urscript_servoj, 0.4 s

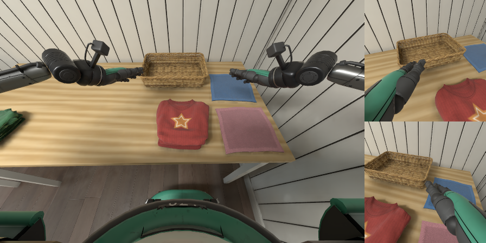R joints 109 79 -110 122 77 -39 63, 486 -197 178, -1 52 -85, 100 -6 -5, 30, tips 55 104 74, 27 144 97, 5 153 102, -17 145 97, -40 123 85. L joints 95 75 -94 121 75 -41 65, 492 166 179, -3 -53 -84, -100 -2 5, 30, tips 55 -104 74, 27 -144 97, 4 -153 102, -18 -145 97, -40 -123 85. Torso joints 258. Base. Head 0 49. Camera 124 0 500, 57 0 -82, 0 -100 0
servoj([1.9105, 1.3864, -1.9242, 2.1314, 1.3522, -0.6768, 1.1022]) # right
rq_move(177) # right
set_thumb([0.055, 0.104, 0.074]) # right
set_index([0.027, 0.144, 0.097]) # right
set_middle([0.005, 0.153, 0.102]) # right
set_ring([-0.017, 0.145, 0.097]) # right
set_little([-0.040, 0.123, 0.085]) # right
servoj([1.6504, 1.3108, -1.6462, 2.1133, 1.3113, -0.7144, 1.1311]) # left
rq_move(176) # left
set_thumb([0.055, -0.104, 0.074]) # left
set_index([0.027, -0.144, 0.097]) # left
set_middle([0.004, -0.153, 0.102]) # left
set_ring([-0.018, -0.145, 0.097]) # left
set_little([-0.040, -0.123, 0.085]) # left
set_torso([0.258])
set_base([0.000, 0.000, 0.0000])
set_head([-0.0009, 0.8493])

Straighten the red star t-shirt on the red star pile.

servoj([1.8654, 1.3426, -1.9103, 2.0738, 1.4488, -0.6458, 1.3213]) # right
rq_move(176) # right
set_thumb([0.056, 0.104, 0.075]) # right
set_ring([-0.018, 0.144, 0.098]) # right
servoj([1.6056, 1.3091, -1.6323, 2.0923, 1.3688, -0.6821, 1.3817]) # left
set_thumb([0.056, -0.104, 0.075]) # left
set_middle([0.005, -0.153, 0.102]) # left
set_head([-0.0009, 0.8478])
